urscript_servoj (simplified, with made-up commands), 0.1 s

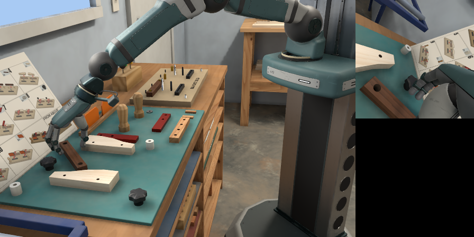R joints 9 65 57 19 -11, 822 -114 856, 0 -12 -99, 100 0 0, 47, tips 15 15 124, 24 77 125, 6 79 125. Torso joints 636. Base. Camera 989 762 1284, -46 -80 -39, -86 51 -3
servoj([0.1606, 1.1336, 1.0023, 0.3341, -0.2006])
rq_move(129)
set_thumb([0.015, 0.015, 0.124])
set_index([0.024, 0.077, 0.125])
set_middle([0.006, 0.079, 0.125])
set_torso([0.636])
set_base([0.000, 0.000, 0.0000])

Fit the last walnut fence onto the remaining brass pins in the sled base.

servoj([0.1508, 1.1358, 1.0025, 0.3356, -0.1994])
rq_move(140)
set_thumb([0.015, 0.018, 0.124])
set_index([0.024, 0.076, 0.125])
set_middle([0.006, 0.076, 0.125])
set_base([0.000, 0.000, -0.0002])
